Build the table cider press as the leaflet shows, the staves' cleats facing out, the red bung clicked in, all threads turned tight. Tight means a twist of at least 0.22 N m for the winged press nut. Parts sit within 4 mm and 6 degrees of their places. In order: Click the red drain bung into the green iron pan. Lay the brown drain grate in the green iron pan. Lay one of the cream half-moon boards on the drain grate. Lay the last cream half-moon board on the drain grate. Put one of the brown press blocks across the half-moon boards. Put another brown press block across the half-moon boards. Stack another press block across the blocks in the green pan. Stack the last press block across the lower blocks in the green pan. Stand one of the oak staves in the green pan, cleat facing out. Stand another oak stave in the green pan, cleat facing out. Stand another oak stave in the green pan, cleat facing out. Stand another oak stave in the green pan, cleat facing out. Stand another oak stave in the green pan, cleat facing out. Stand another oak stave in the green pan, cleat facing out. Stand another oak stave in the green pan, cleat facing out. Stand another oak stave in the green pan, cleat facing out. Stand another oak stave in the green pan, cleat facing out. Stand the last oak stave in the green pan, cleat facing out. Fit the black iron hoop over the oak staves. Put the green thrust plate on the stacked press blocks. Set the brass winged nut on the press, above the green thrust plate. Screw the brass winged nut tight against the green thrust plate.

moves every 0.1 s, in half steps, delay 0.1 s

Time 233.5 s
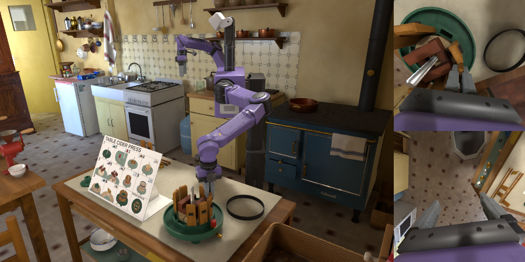C521 R472584735500600500486500401094e531549793 L504668496500600499597500526011e565589549

hold
hold
hold
hold
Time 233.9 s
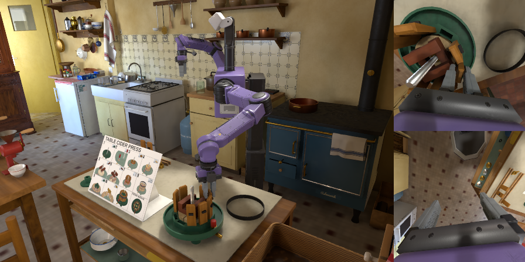C521 R472584735500600500486500401094e531549793 L504668496500600499597500526022e565589549

hold
hold
hold
L499466502e507496504
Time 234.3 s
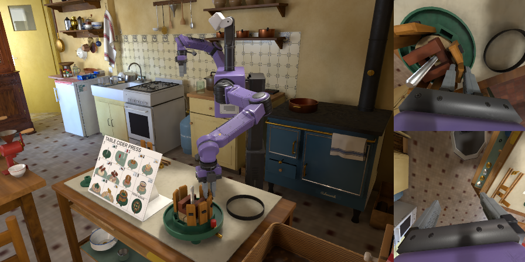C521 R472584735500600500486500401094e531549793 L504668496500600499597500526022e565589549

L495434511500504500512e514486509
L477418541500516500500
L457428577500532500500
L436456610500548500500
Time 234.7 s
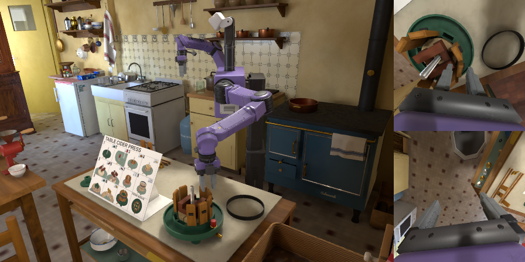C521 R472584735500600500486500401094e531549793 L502658501500600499598500519034e568586550

L423482631500556500500e498494499
L416500641501562498500e491500495
L412508647503562499500e475504486
L414510649503564499500e460504479
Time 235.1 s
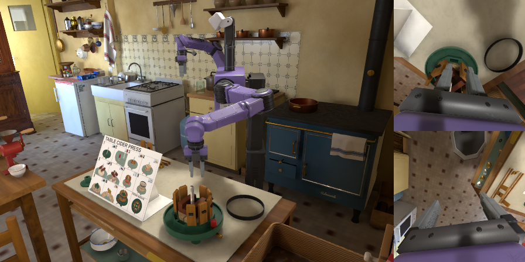C521 R472584735500600500486500401094e531549792 L489656521500600499599500488034e567585550

L414508649502564501500e453508475
L414508649502564501500
L414508649502564501500
L414508649502564501500
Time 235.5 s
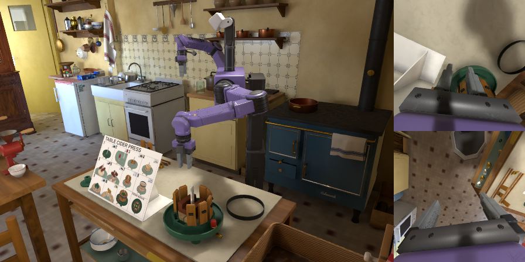C521 R472584735500600500486500401094e531549793 L477657542500600499591500459034e561585547

L414510649502564501500
L414508647502562501500
L414508647500562500500
L414508647500562500500
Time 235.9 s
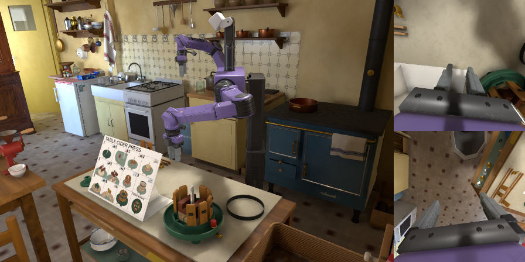C521 R472584735500600500486500401094e531549793 L462659568500600500568500427034e539588541

L414508649502564501500
L414508649502564501500
L414508649502564501500
L414508647502562501500
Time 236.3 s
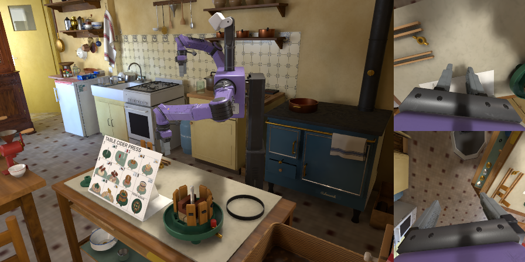C521 R472584735500600500486500401094e531549793 L448660591500600500539499408034e514591542

L414508647502562501500
L414508647502562501500
L414508649501564503500e359516588
L414508649499564502500e368518601
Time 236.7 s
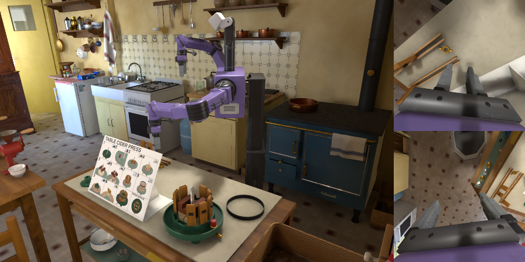C521 R472584735500600500486500401094e531549793 L435662614501600500506500400034e490593553

L412508648499564502500e379524613
L412508647500562500500e390526625
L412508647502562501500
L414508647502562501500
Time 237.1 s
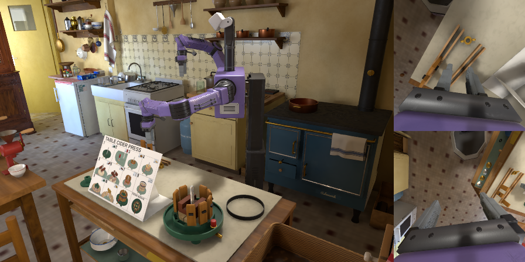C521 R472584735500600500486500401094e531549793 L421663638501600499472499404034e471597572

L415508645502562501500
L424506629501556503500e446520640
L435506608501546503500e464520623
L458504569501530503500
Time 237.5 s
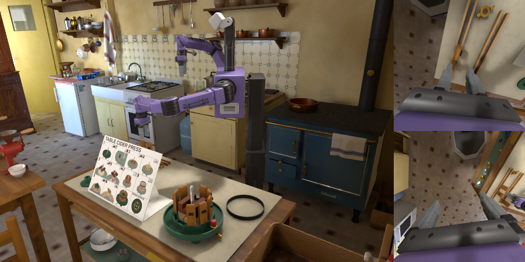C521 R472584736500600500486500401094e531549793 L410664657501600499446500416034e463598590

L477502535
hold
hold
hold
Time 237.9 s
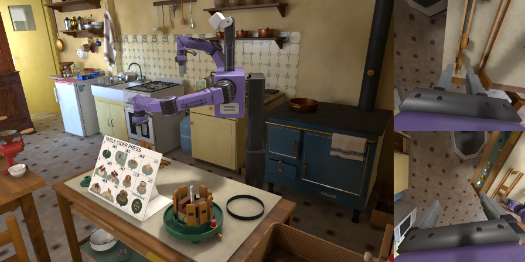C521 R472584736500600500486500401094e531549793 L406664664500600500438500422034e460600600

hold
hold
L498518499
L499538497
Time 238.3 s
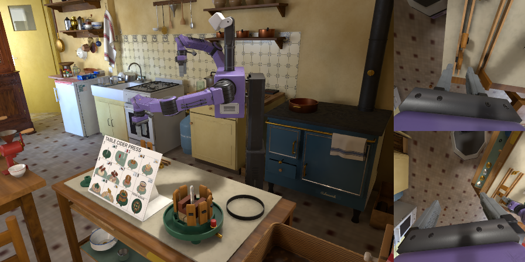C521 R472584736500600500486500401094e531549793 L406664664500600500438500421034e460600600

L501554498
L501558498
L500558500e506532508
L500552500
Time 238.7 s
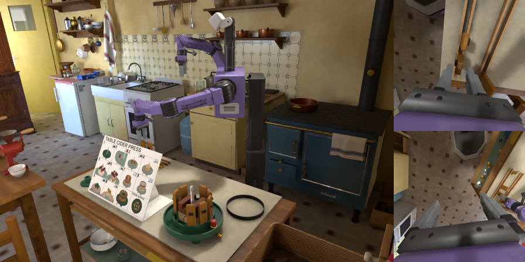C521 R472584735500600500486500401094e531549793 L406673663500600500438500421034e461604601

L500538500
hold
hold
hold
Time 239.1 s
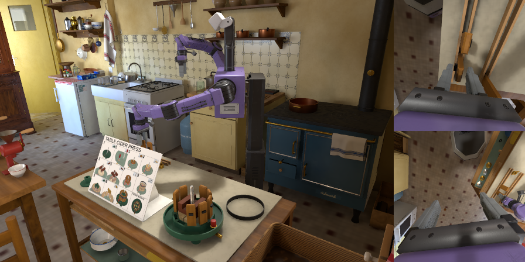C521 R472584735500600500486500401094e531549793 L406678664500600500438500421034e461607602

hold
L500500500500500500466
hold
hold
hold
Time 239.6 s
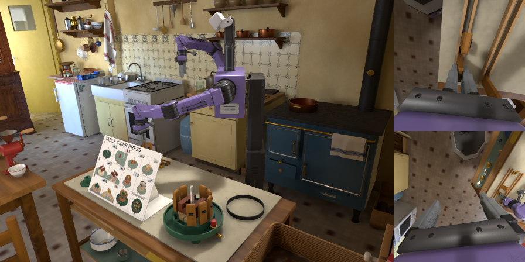C521 R472584736500600500486500401094e531549793 L406678664500600500438500421011e461607602

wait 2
L500466500
L500432500
L500394500e493450483
L502376501e495446482
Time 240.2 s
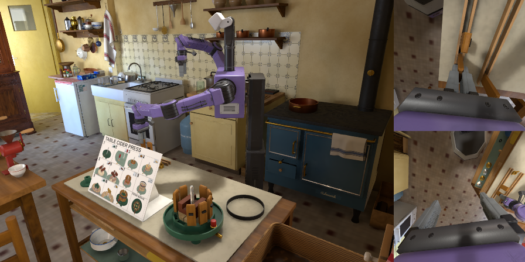C521 R472584736500600500486500401094e531549793 L406674664500600500438500421011e461605601

L503368499e493440487
L504368493e497438484
L518382464500496500500e506444454
L536404432500492500500e519454420
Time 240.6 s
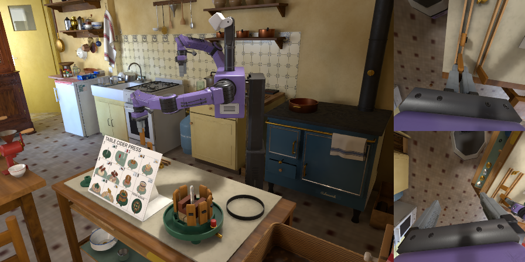C521 R472584736500600500486500401094e531549793 L406652663500600500438500421011e460594597

L556436394500488500500e536468384
L570462371501486498500e556478367
L576482356499484497500e571488361
L579490353499484497500e584494365
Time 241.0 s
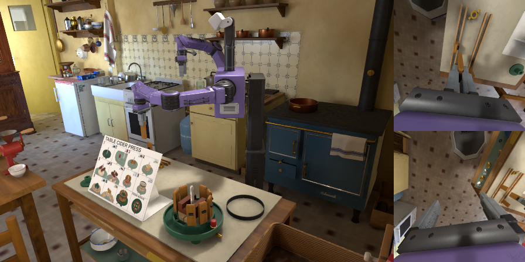C521 R472584736500600500486500401094e531549793 L414642648499600500443500418011e467589578

L580492351499482497500
L582492352499482497500
L582492352499482497500
L582494352501484498500
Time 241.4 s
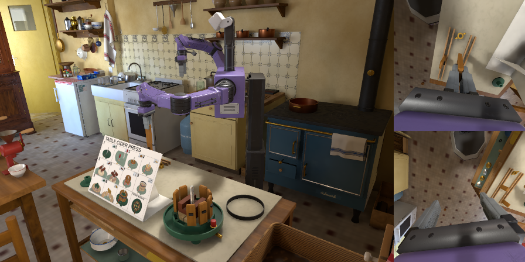C521 R472584736500600500486500401094e531549793 L425640627499600500450500413011e479589562

L582494352501484498500
L582494352501484498500
L582492352499482497500
L580492351499482497500
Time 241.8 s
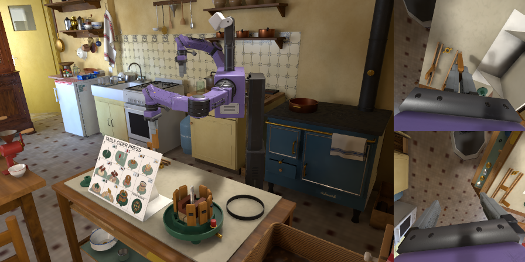C521 R472584735500600500486500401094e531549793 L439639601499600501459500409011e506588545

L580492351499482497500
L579494353499482497500e648508477
L582494352499484497500e641508490
L582494352498484499500e638504501
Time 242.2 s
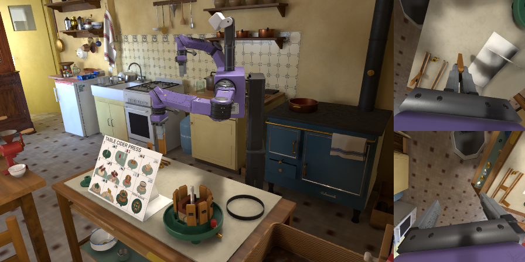C521 R472584735500600500486500401094e531549793 L450638581499600500467500406011e523590541

L581492349498484499500
L580490351500482500500
L580492351500482500500
L580492351498482499500
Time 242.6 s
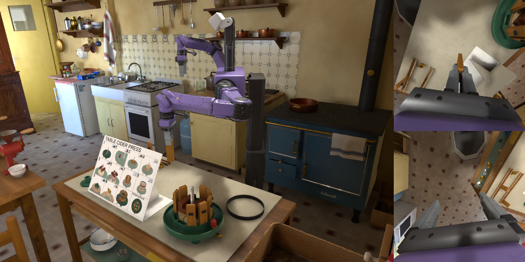C521 R472584735500600500486500401094e531549793 L463636555499600501476500403011e548591542

L581492349498482499500
L582492350499484497500
L582492352499484497500e545514518
L579498355498484499500e531516514
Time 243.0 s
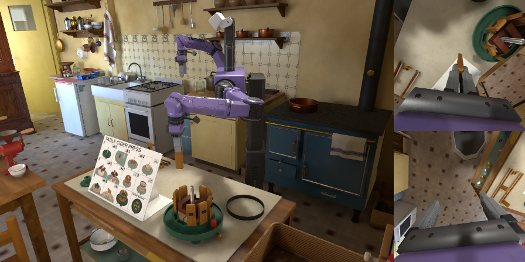C521 R472584735500600500486500401094e531549793 L474635535499600500484500401011e557592545

L570520371498484499500e522524511
L559550393498488499500e517536512
L538586430500492500500
L522610463
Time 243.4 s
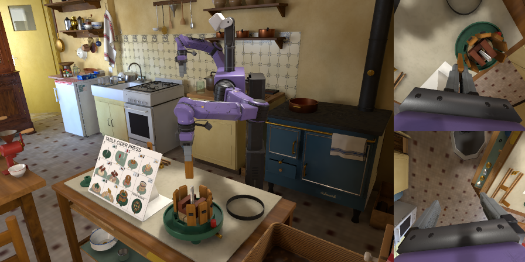C521 R472584735500600500486500401094e531549793 L486639512500600500493500400011e562598547

L509618486498498499500
L501608498
L500574500e500530506
hold
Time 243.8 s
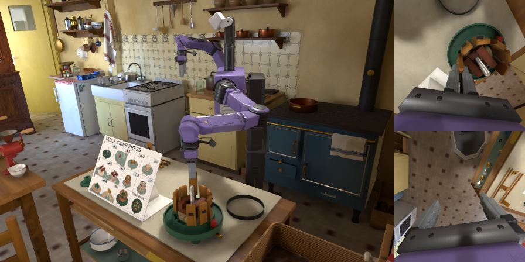C521 R472584735500600500486500401094e531549793 L488656509500600500494500400011e562603549

L502514501
hold
hold
hold
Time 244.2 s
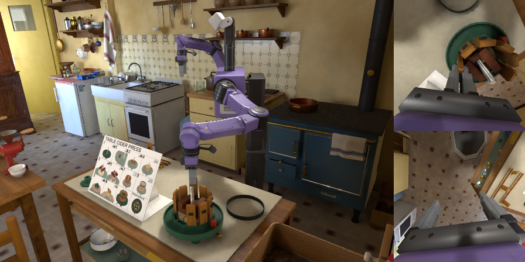C521 R472584735500600500486500401094e531549793 L488660509500600500494500400011e562605549

L497512501
L497526501
L498538499
L500542500
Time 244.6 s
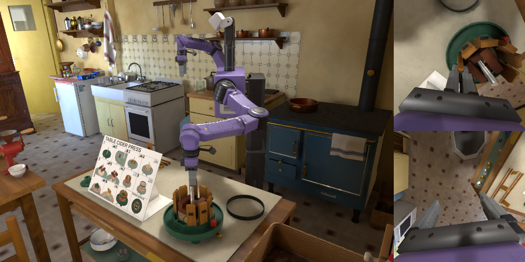C521 R472584735500600500486500401094e531549793 L488663509500600500494500400011e562606549

L500538500
L500530500
L500518500
hold
